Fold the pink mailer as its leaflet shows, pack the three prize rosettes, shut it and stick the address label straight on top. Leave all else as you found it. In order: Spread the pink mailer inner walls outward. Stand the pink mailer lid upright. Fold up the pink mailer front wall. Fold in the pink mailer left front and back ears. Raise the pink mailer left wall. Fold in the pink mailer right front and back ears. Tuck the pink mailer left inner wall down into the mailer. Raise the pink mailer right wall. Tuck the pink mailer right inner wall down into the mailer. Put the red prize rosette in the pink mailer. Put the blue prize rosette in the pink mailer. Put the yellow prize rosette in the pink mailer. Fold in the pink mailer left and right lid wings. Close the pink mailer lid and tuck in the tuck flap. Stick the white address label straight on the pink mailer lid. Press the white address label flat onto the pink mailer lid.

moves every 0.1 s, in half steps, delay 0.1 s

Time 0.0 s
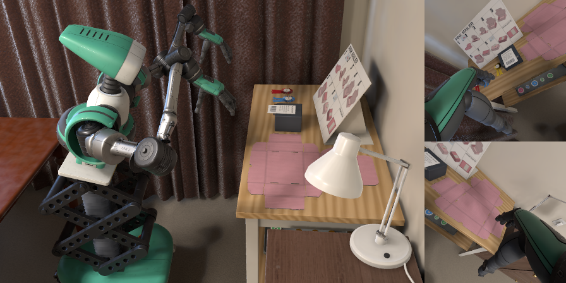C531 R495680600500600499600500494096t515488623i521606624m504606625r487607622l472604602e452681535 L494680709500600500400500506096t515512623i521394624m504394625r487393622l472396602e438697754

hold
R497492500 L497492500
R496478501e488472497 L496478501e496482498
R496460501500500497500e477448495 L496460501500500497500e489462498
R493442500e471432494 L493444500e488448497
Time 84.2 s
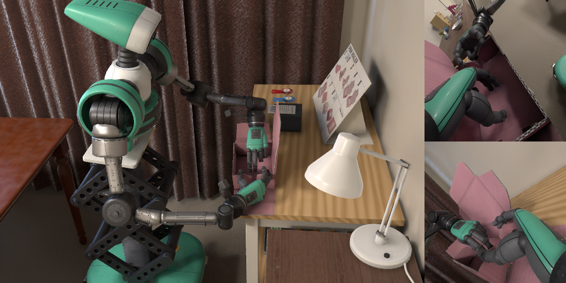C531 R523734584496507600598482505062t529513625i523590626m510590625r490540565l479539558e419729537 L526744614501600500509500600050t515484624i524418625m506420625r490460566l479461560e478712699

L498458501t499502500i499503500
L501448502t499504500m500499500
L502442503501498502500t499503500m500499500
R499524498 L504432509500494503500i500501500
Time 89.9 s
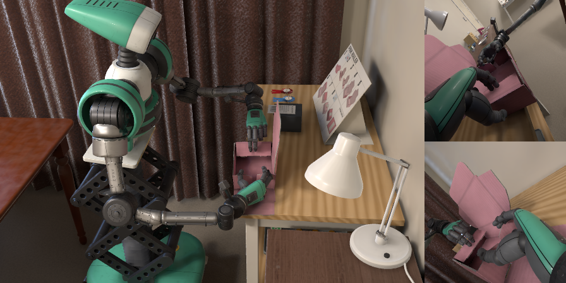C531 R524734584496507600598482505061t529514624i523590626m510590625r490540565l479540559e419729537 L527735629500596470502530595050t515485625i523421626m507420626r490460566l479461560e464713713

Lm500501500
L502502499503500500500t500495500i500505500
L502504499508500501500
L502504499513502501500t500495500i500500499
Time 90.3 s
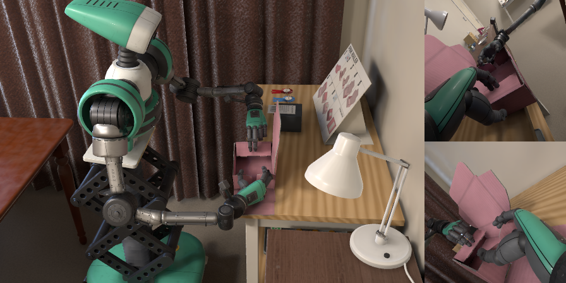C531 R524734584496507600598482505061t529514624i523590626m510590625r490540565l479540559e419729537 L526735629500596471502529596047t516483625i524422626m506420626r490460566l479461560e464713713

L503506500520502500500t499495500
L503508500523500501500i500499500
L503508500524500500500t500496500
L503508500524500500500t500495500
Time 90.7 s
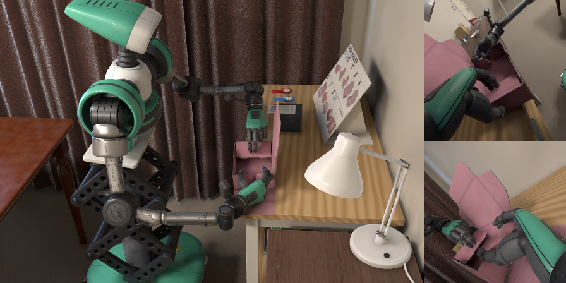C531 R524734584496507600598482505061t529514624i523590626m510590625r490540565l479540559e419729537 L526736630500599484502516599042t515478625i524421625m506419626r490460566l479461560e467711712

L503508500524500500500m500501500
L503508500523500501500t500496500
L503510500523500501500t500496500
L501510502521500502500t500496500
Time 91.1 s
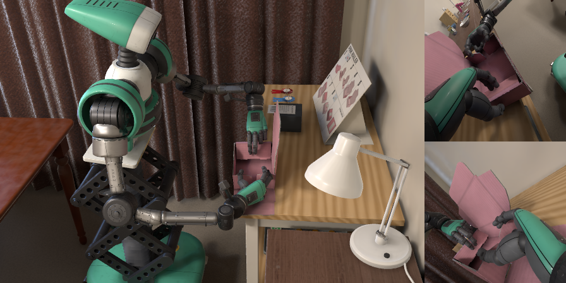C531 R524734584496507600598482505061t529514624i523590626m510590626r490540565l479540559e419729537 L526737631500600500503500600037t515472625i524421626m506419625r490460566l479461560e472709711

L503506500516500501500t500496500
L502504499510500500500t500496500
Lt500496500
L502504499503502500500t500496500
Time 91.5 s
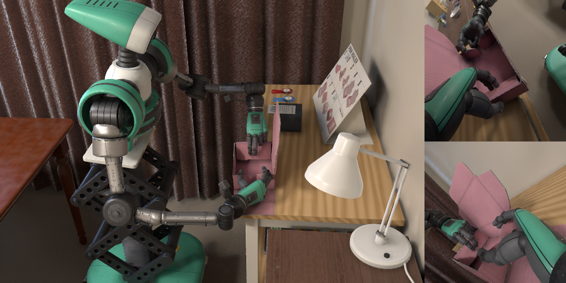C531 R524734584496507600598482505061t529514624i523590626m510590626r490540565l479540559e419729537 L526738631500600510502490600032t515467625i523421626m506419626r490460566l479461560e475708709

Lt500496500
Lt500499500
Lt500493497i500504499m500504499r500500499l500500499
Lr500500498
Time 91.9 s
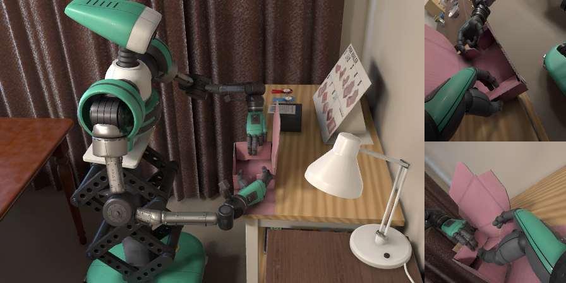C531 R524734584496507600598482505061t529514624i523590626m510590626r490540565l479540559e419729537 L526738631500599510503490599030t515465625i523421626m506419626r490460566l479461560e475708709

Li500505499m500505499l500499498
Lt501492498i500504500r500499498
Li500504500m500505499l500500498
Lt501490497i500505500r499499498
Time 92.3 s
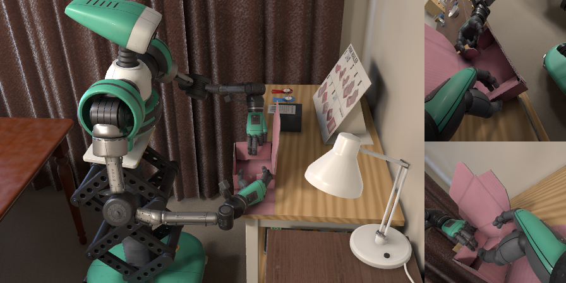C531 R524734584496507600598482505061t529514624i523590626m510590626r490540565l479540559e419729537 L526738631500599510503490599026t515464624i524423625m506422625r491459564l479460558e475708709

Lt501489496l500500499
Lt501488496i499505499m500504499
Lt501487495i499505499m500505499r500500499l500499499
Lt501487495i499506499
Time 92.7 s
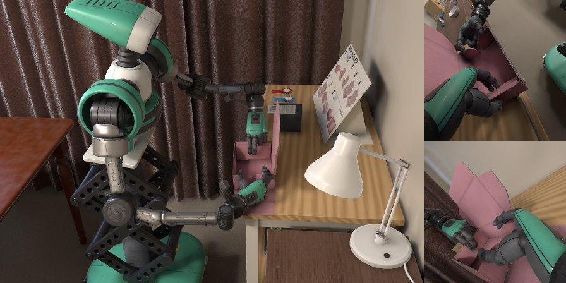C531 R524734584496507600598482505061t529514624i523590626m510590626r490540565l479540559e419729537 L526738632500599510503490599023t515463624i523425625m506424624r490459562l478460556e475708709

Lt502486495r500500499
Lt502485494i500506499m500505499r500500499l501500499
L503500498t502484494i500506499
L503500498497498500500t502483494i500506499m499505499r500500499
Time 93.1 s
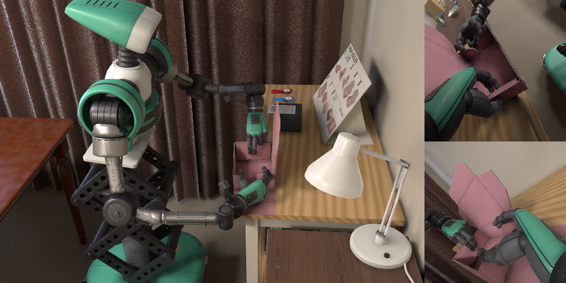C531 R524734584496507600598482505061t529514624i523590626m510590626r490540565l479540559e419729537 L526738632500599510503490599020t515462623i523427625m507426624r490459561l479460555e475708709

L503498498t502482493i499506499m499505499
L502498496497500500500t502482493i499507499m500506499l500500499
L502498496496500501500t502481492i499508498m500507498r500499499
L502500496496500501500t502480492
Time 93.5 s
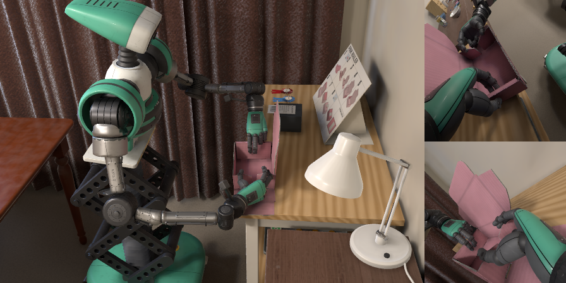C531 R524734584496507600598482505061t529514624i523590626m510590625r490540565l479540559e419729537 L527738632500600509503491600016t516459623i523428625m506427624r490459560l479460554e474708710

L502500499493500500500t502479491i499509498m500508498
L503498500493500500500t502478490r500500499
L503496500488500501500t503477489i499510498m500509497l500499499
L503496500486500500500i499512498m499510497
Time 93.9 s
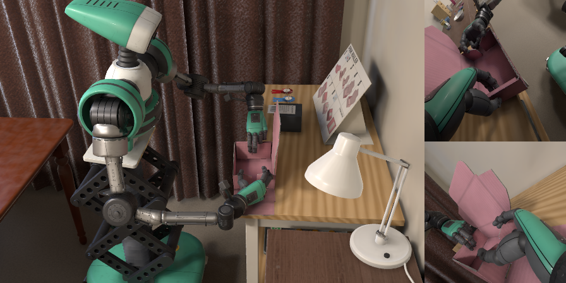C531 R524734584496507600598482505061t529514624i523590626m510590625r490540565l479540559e419729537 L527738633500600504502496600015t515458623i523428625m507427625r490458559l478460554e473708711

L502498503480500500500t503476489m499511497r500500499
L503496505476500500500i499513497m499512496
L503496505474500501500t503475488i499513497r500499499
L503498505476500500500i499515496m500513495l501500499
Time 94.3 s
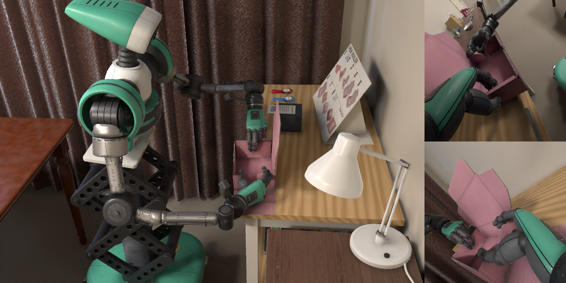C531 R524734584496507600598482505061t529514624i523590626m510590625r490540565l479540559e419729537 L527737633500599490503510599013t515456622i523428625m506428625r490458558l478459553e469709713

L503498505478500501500
L502498503483500500500t503476487i499516495m499515494r500500499
hold
Lt503476487i498517495m499515494
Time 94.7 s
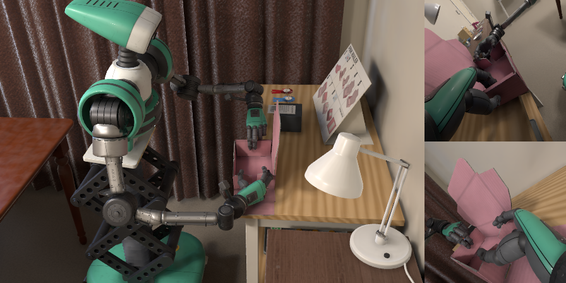C531 R524734584497507600598482505061t529514624i523590626m510590625r490540565l479540559e419729537 L527736634500597477503523597009t516453621i524429625m506429625r490458557l479459552e465711715

L503500498t503476487i498517495m500516494
Lt504475486i498516495r500499499l500499499
Lt504475486i498515495
hold
